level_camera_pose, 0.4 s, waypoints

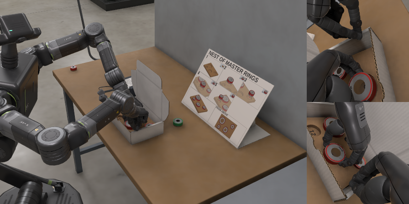R -78 903 1220, 1 100 0, 49 0 87, 0, tips 15 47 122, 23 51 125, 6 47 123, -10 43 56, -22 42 51. L -99 949 1314, 1 100 0, -75 1 66, 48, tips 14 -10 124, 24 -73 125, 6 -73 125, -10 -43 56, -22 -42 51. Base. Camera 981, 0 54 84, 100 0 0
R481726555501600500549500587000t500500500i500500500m500500500r500500500l500500500 L475737578501600500425501566048t500500500i500500500m500500500r500500500l500500500 B500500500

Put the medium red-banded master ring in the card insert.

R480727555500600500550500587000t504527484i496483492m499488492l501500501 L476737578501600500425501566033t502466492i498515497m500516495r500501501
